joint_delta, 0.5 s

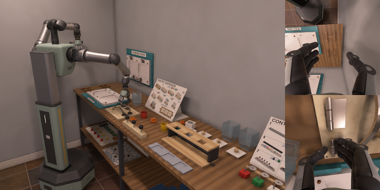R joints 80 93 -114 103 -59 -3 -50, 296 -547 853, -6 5 -100, -84 53 7, 25, tips 0 -22 145, 23 21 146, 0 21 146, -23 21 146. L joints 140 18 -133 82 -76 50 12, 577 191 1272, -1 0 -100, 63 77 -1, 76, tips 0 48 145, 23 -46 147, 0 -46 146, -23 -46 147. Torso joints 821. Base. Camera -1442 -1523 1619, 86 39 -32, 41 -91 0

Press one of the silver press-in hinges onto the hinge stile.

R499499498498502502499491t500505500i500496500m500495500r500496500 L500499500498500501499501t500500500i500500500m500500500r500500500 B500500500
